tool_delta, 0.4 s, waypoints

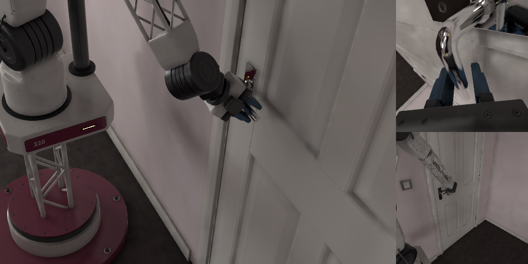R 183 943 1059, 76 63 17, 56 -76 31, 30. Camera 1956, 4 69 72, 100 -6 0

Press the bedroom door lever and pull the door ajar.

R500500500500500500470
